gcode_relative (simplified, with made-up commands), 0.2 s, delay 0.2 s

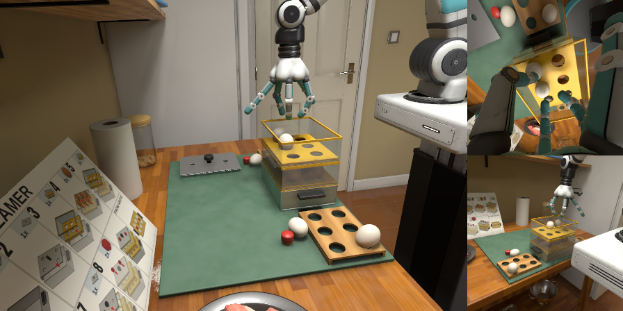R 467 -49 237, 0 6 -100, -28 96 5, 49, tips 0 -32 146, 113 -37 129, 19 26 146, -19 26 146, -113 -37 129. Base. Camera 751 756 459, -14 -91 -38, -99 16 -4

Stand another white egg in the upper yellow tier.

G91 G1 X-13.9 Y-28.5 Z-0.2 A1.9 B0.2 C-8.0 S48.9
